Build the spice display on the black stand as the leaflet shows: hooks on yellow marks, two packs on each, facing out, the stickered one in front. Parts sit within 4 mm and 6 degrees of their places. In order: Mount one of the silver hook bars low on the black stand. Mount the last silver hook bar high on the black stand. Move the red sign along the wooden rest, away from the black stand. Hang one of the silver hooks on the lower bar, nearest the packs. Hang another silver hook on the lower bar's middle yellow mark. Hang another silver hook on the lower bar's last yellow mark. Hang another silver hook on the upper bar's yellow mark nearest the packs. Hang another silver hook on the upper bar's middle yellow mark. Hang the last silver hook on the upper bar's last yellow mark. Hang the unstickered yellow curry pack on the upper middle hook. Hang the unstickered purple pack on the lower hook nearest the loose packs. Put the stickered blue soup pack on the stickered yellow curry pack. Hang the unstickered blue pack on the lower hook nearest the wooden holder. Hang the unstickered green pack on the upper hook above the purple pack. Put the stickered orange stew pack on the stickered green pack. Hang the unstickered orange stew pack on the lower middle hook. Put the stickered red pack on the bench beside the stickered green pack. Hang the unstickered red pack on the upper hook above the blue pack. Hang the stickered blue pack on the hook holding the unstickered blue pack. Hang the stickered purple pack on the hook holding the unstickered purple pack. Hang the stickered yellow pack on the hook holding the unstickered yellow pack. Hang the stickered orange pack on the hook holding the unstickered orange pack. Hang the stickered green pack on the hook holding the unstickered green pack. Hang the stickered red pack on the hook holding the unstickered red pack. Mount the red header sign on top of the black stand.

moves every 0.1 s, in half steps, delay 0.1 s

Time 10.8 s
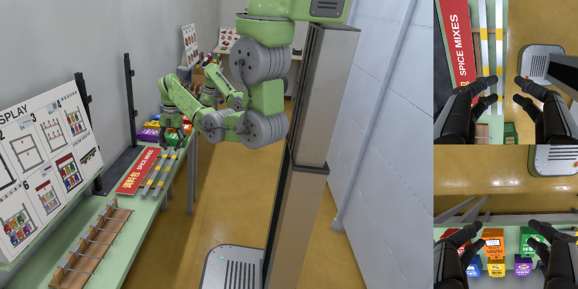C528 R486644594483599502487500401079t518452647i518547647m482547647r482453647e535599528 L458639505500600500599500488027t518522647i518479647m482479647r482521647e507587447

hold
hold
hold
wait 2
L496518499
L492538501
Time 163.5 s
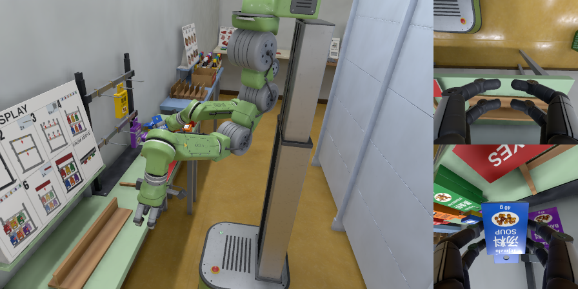C528 R440641542429552547442495419065t518459646i518541646m482540646r482459646e541608566 L457646403483599502487500401015t518515630i518485631m482485631r482516631e518602457

R492504412512474527500
R492506412512474527500
R492506412514474526500
R490504412513474524500
R491504414513474524500
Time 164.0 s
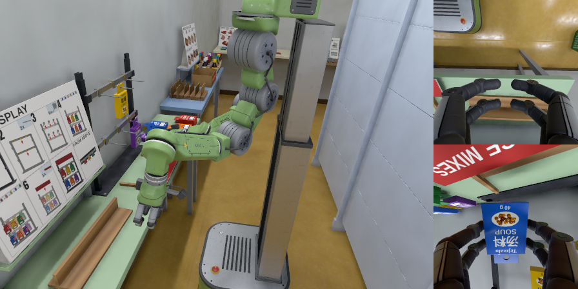C528 R438642520411529535461494408065t518459646i518541646m482540646r482459646e536610559 L457646403483599502487500401015t518515630i518485631m482485631r482516631e518602457

R491504414514474526500
R486504413511474525500
R480504412511476523500
R468504413511482519500
R459502421508486513500
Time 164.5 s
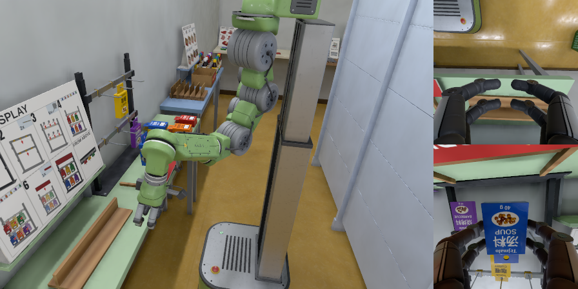C528 R434642495402505517483498401065t518459646i518541646m482540646r482459646e529611545 L457646403483599502487500401015t518515630i518485631m482485631r482516631e518602457

R460500441
R467500464500496502500
R482498486500498500500
hold
hold
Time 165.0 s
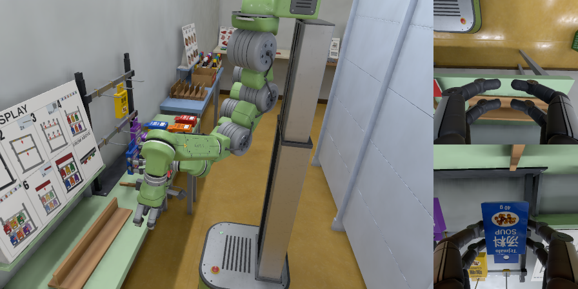C528 R426643483401499512488500401065t518459646i518541646m482540646r482459646e522608535 L457646403483599502487500401015t518515630i518485631m482485631r482516631e518602457

hold
R500500502
hold
R494500501
R482500504500502500500
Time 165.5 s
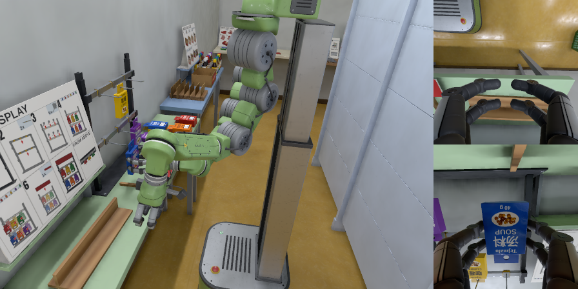C528 R425643483401500512488500401065t518459646i518541646m482540646r482459646e522608535 L457646403483599502487500401015t518515630i518485631m482485631r482516631e518602457

R471500506
R465502507
R461504507500500498500
R455500508
R455496508
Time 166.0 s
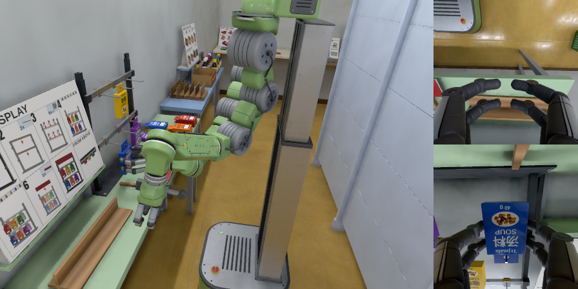C528 R416644484401500513487500401065t518459646i518541646m482540646r482459646e516605531 L457646403483599502487500401015t518515630i518485631m482485631r482516631e518602457

R461496507
R471496506
R480498505
R492500503
R498504502
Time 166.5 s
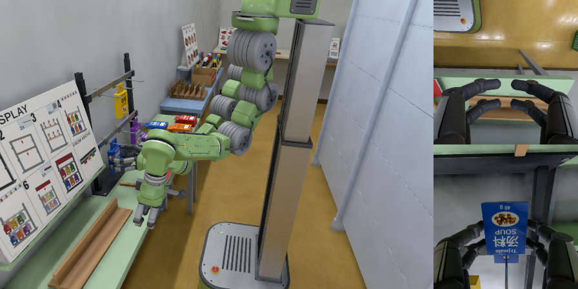C528 R407643486401500513487500401065t518459646i518541646m482540646r482459646e511603529 L457646403483599502487500401015t518515630i518485631m482485631r482516631e518602457

R502504502
R502502502
R502500502
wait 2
Rt500507499i500489499m500489499r500511499
Rt501500500i500499500m500499500r500500501
Rt500499500i500501500m500501500r500499500
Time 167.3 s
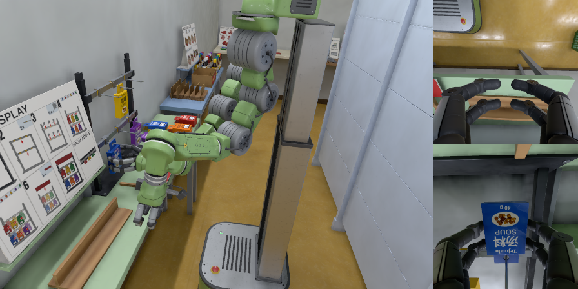C528 R407644486401500513487500401068t519458646i518542647m482542647r482458647e510602528 L457646403483599502487500401015t518515630i518485631m482485631r482516631e518602457

Rt500499500i500501500m500501500r500499500
Rt500499500i500502500m500502500r500499500
Rt500498500i500502500m500502500r500498500
Rt500494500i500506500m500506500r500494500
Ri500505500
Rt500497500m500504500r500497500
Ri500501500
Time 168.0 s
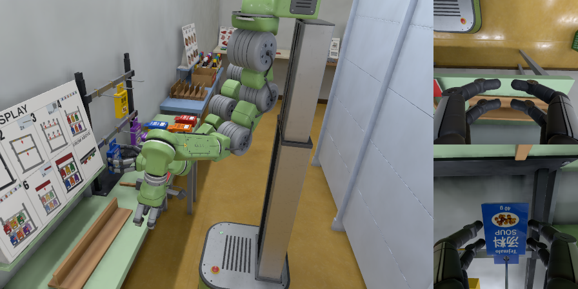C528 R407644486401501513487500401081t519452646i518548647m482548647r482452647e510603528 L457646403483599502487500401015t518515630i518485631m482485631r482516631e518602457

R516498500
R540498497
R567498501
R590498510
R595500530499500494500
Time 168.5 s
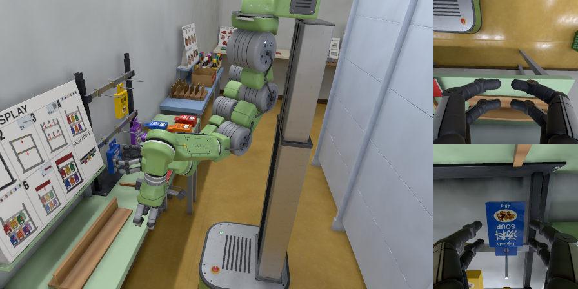C528 R417644485401501513487500401081t519452646i518548647m482549647r482452647e520607535 L457646403483599502487500401015t518515630i518485631m482485631r482516631e518602457

R580500556498502484500
R552500576494502473500
R525500583494502467500
R509500586495502462500
R505500586495502462500
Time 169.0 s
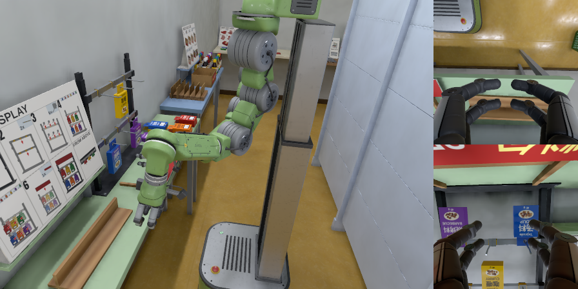C528 R432646504405527513487500401081t519452646i518548647m482549647r482452647e535611558 L457646403483599502487500401015t518515630i518485631m482485631r482516631e518602457

R505500586495502462500
R505500586495502460500
R505500586493502461500
R506500588493502461500
R505500586495500460500
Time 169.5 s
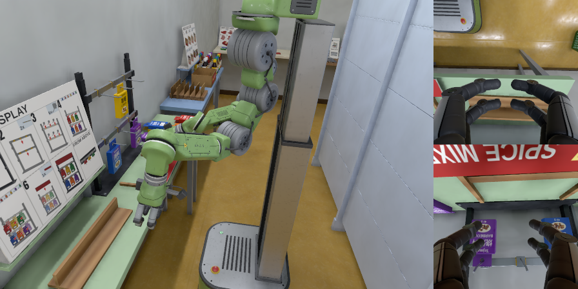C528 R433647525419557511486499401081t519452646i518548647m482549647r482452647e544606568 L457646403483599502487500401015t518515630i518485631m482485631r482516631e518602457

R505502584495500460500
R505502584495502460500
R503502584495502460500
R505502582495502460500
R509502582495502460500
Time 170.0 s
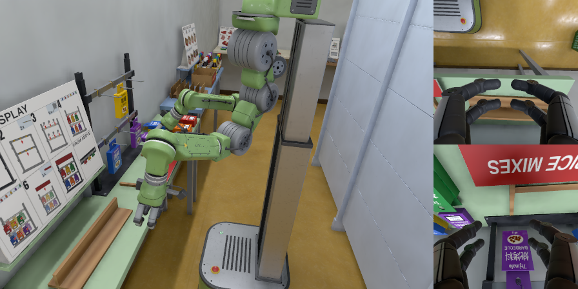C528 R435648547444582507485499401081t519452646i518548647m482549647r482452647e542602565 L457646403483599502487500401015t518515630i518485631m482485631r482516631e518602457

R512502575495500460500t500501500i500499500m500499500r500501500
R517502568495500460500
R526500559494502458500
R535498548496502458500
R544500543497502460500
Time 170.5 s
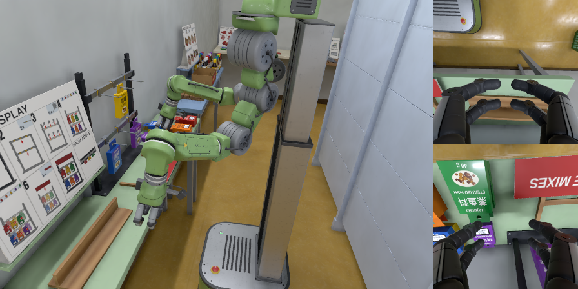C528 R440649565477597502485498401080t519452646i518548647m482548647r482452647e530597564 L457646403483599502487500401015t518515630i518485631m482485631r482516631e518602457

R556510543495502464500
R556516543496500472500
R544520541500500484500
R526514529
R512508513
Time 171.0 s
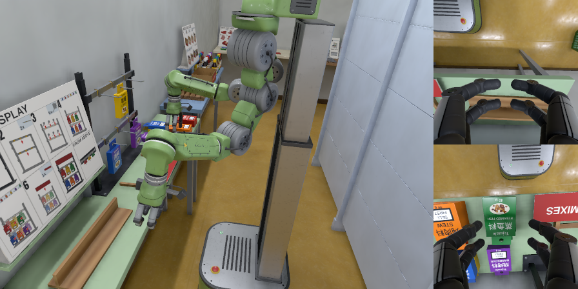C528 R453652576500600499484499401080t519452646i518548647m482548647r482452647e529595565 L457646403483599502487500401015t518515630i518485631m482485631r482516631e518602457

hold
hold
hold
R500514502
R496530503
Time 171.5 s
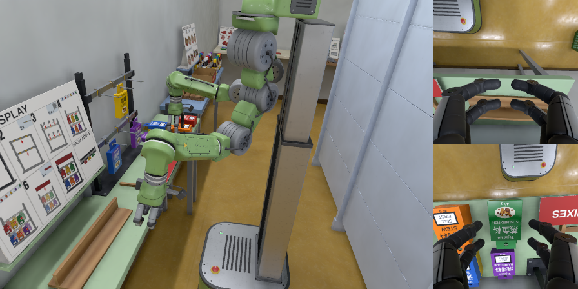C528 R453653577500600500484500401080t519452646i518548647m482548647r482452647e529595565 L457646403483599502487500401015t518515630i518485631m482485631r482516631e518602457

R496538503
R498536500
R500530500
R502522500
R504512501
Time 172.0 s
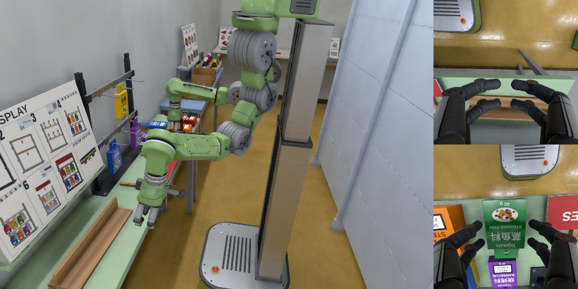C528 R452662577500600500484500401080t519452646i518548647m482548647r482452647e528598565 L457646403483599502487500401015t518515630i518485631m482485631r482516631e518602457

hold
hold
R500498500t500502500i500497500m500497500r500502500
Rt500508500i500495500m500495500r500508500
Rt500509500i500495500m500495500r500509500
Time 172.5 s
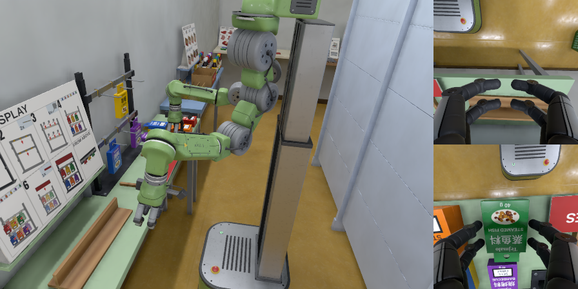C528 R452663577500600500484500401077t519453646i518546647m482547647r482453647e528598565 L457646403483599502487500401015t518515630i518485631m482485631r482516631e518602457

Rt500503500i500495500m500495500r500505500
Ri500499500m500499500r500500499
Rt500506499i500489499m500490499r500509499
Rt500514498i500481498m500481498r500519497
Rt500518497i500474496m500474496r500526495
R502496502m500476496
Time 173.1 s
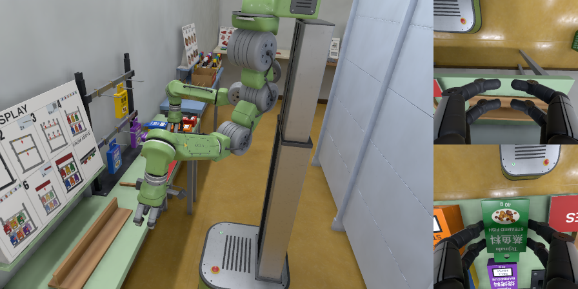C528 R452663577500600500484500401066t519460646i518542646m482542646r482460646e528598565 L457646403483599502487500401015t518515630i518485631m482485631r482516631e518602457

R502476500i500476496r500524496
R500454500t500516498i500477496m500478496r500523496
R494434499501500506500t500515498i500478497m500478497r500522497
R485424496504500514500
R483440490505500524500t500514498i500479497m500480497r500521497
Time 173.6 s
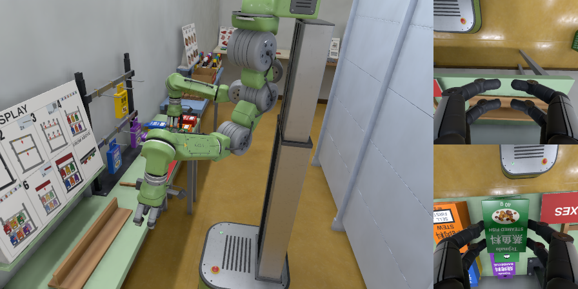C528 R450651576495600501484500401065t519460646i518541647m482541646r482460646e530595565 L457646403483599502487500401015t518515630i518485631m482485631r482516631e518602457

R484466484504500532500i500480497r500520497
R485480482505500536500
R486484484505498538500
R486486484505498540500
R486486484505500540500
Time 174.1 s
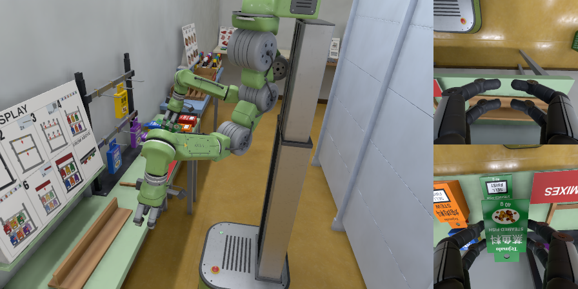C528 R445644572464593506484500401065t519460646i518541647m482541646r482460646e543598564 L457646403483599502487500401015t518515630i518485631m482485631r482516631e518602457

R486484484505500540500
R486484484505498540500
R487484481505498540500
R487484481505500540500
R487480481505500540500
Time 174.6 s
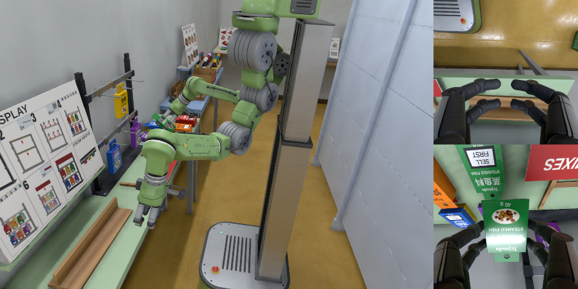C528 R440639567434574510485499401065t519460646i518541647m482541646r482460646e558600565 L457646403483599502487500401015t518515630i518485631m482485631r482516631e518602457

R489472477505500540500
R494462473505500540500
R496454468505500540500
R499442464507498539500
R503432461507498539500
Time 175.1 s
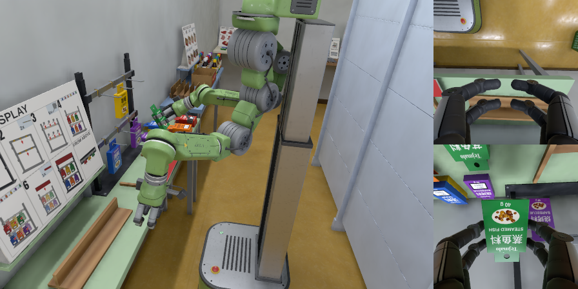C528 R437627560412546513486500401065t519460646i518541647m482541646r482460646e567601571 L457646403483599502487500401015t518515630i518485631m482485631r482516631e518602457

R506420457505498540500
R508414455505500538500
R510410452505500538500
R506410451505500536500
R491418447504500532500
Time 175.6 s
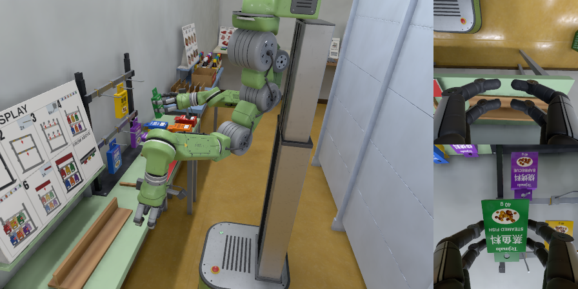C528 R439604547402514513487500401065t519460646i518541647m482541646r482460646e565603580 L457646403483599502487500401015t518515630i518485631m482485631r482516631e518602457

R477432447504500528500
R468458456502500518500
R468482470
R480494486
hold
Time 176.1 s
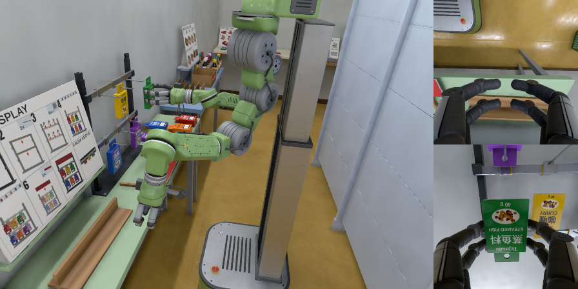C528 R431594537401501514486500401065t519460646i518541647m482541646r482460646e553607575 L457646403483599502487500401015t518515630i518485631m482485631r482516631e518602457

R502500502
hold
hold
hold
R494500503500498500500
R485500506500496500500
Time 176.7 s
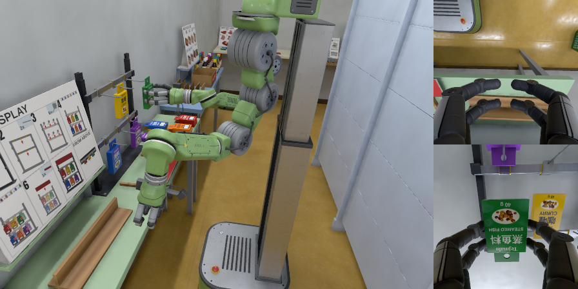C528 R431594537401501513487500401065t519460646i518541647m482541646r482460646e554607575 L457646403483599502487500401015t518515630i518485631m482485631r482516631e518602457

R473504508
R465504507
R458502506
R454498506
R456498506
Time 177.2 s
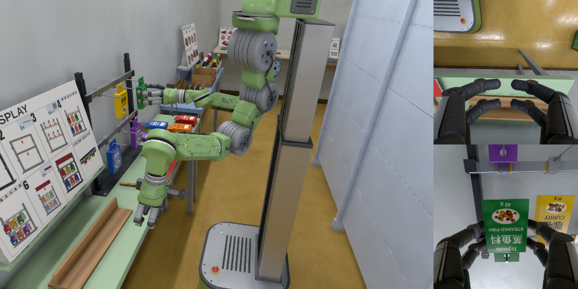C528 R422595538401501512488500401065t519460646i518541647m482541646r482460646e548609569 L457646403483599502487500401015t518515630i518485631m482485631r482516631e518602457

R463496507
R476498505
R488500504
R496504503
R500504502
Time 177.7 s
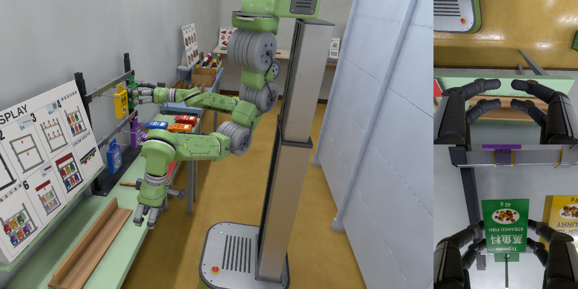C528 R414595539401501512488500401065t519460646i518541647m482541646r482460646e544609566 L457646403483599502487500401015t518515630i518485631m482485631r482516631e518602457

R502504502
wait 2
Rt500510499i500485498m500485498r500515498
Rt500503500i500495500m500495500r500505500
Rt500499500i500501500m500501500r500499500
Rt500499500i500501500m500501500r500499500
